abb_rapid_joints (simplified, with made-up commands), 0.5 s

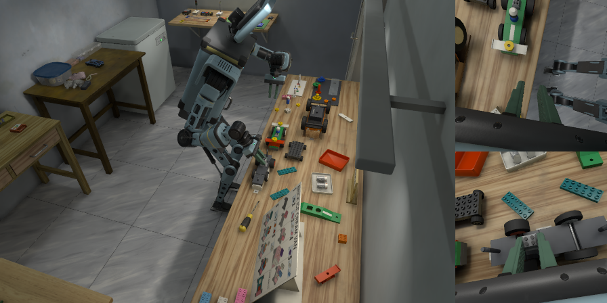R joints -5 21 38 139 -140 79 -1, 337 -454 67, 64 -6 -77, -10 -100 0, 21. L joints 83 21 -62 132 -106 98 3, 317 -1 169, -3 -37 -93, -99 10 0, 23. Torso joints 421. Base. Camera 488 -1635 1127, -21 74 -64, 97 24 -4
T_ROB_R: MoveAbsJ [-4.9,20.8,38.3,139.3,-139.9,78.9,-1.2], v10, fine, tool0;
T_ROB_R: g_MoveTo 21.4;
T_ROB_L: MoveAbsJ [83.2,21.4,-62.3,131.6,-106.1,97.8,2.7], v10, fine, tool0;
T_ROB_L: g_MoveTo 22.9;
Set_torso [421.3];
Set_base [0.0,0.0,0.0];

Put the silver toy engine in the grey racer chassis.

T_ROB_R: MoveAbsJ [-4.7,20.8,37.6,139.0,-140.7,78.9,-1.1], v10, fine, tool0;
T_ROB_R: g_MoveTo 13.4;
Set_base [-0.1,0.1,0.0];
